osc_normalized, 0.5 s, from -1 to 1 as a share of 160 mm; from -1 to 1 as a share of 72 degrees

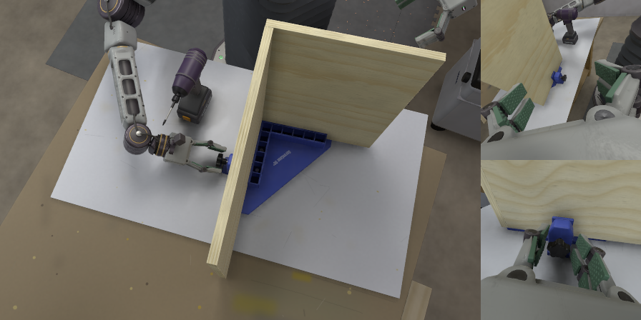R 513 -528 62, 59 74 -32, 72 -66 -19, 51. L 524 20 340, -17 -79 -58, -97 23 -3, 112. Camera 877 -660 1207, -27 16 -95, 50 87 0

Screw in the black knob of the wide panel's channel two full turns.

[-0.051, 0.045, -0.019, -0.434, -0.475, -0.004, 0.08, 0.000, -0.001, 0.000, 0.000, 0.000, 0.000, -1.00]
